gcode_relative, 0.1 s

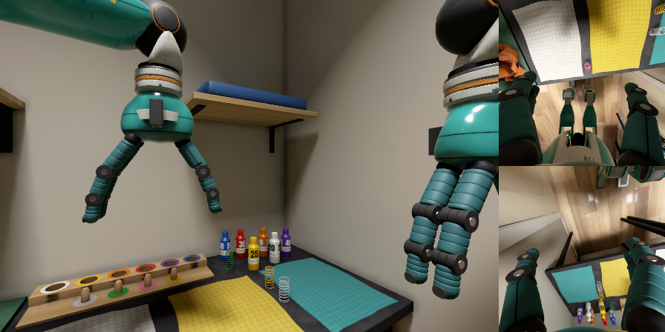R 320 -302 191, 0 0 -100, 0 100 0, 126, tips 0 -75 146, 12 74 147, -12 74 147. L 507 1 228, 0 0 -100, 0 -100 0, 126, tips 0 75 145, 12 -74 147, -12 -74 147. Base. Head -17 0. Camera 188 -28 281, 96 -29 0, -29 -96 0

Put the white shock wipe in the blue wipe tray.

M100 (base) 2.5 8.4 0.0
